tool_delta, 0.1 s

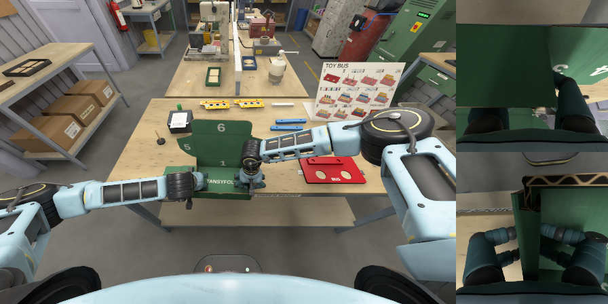R 94 596 287, 9 100 0, -99 9 5, 7, tips 19 -7 108, 19 16 108, -19 16 108, -19 -7 108. L -128 565 301, 1 85 53, -100 0 3, 0, tips 19 6 129, 19 -8 125, -19 -7 125, -19 8 125. Base. Head 0 52. Camera 1443, 0 79 62, 100 0 0

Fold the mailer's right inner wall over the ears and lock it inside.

R500501508500500500498t500500500i500499499m500499499r500501499 L501500501500500500500t500491496i500508496m500508495r500492496 B500500500 E500500
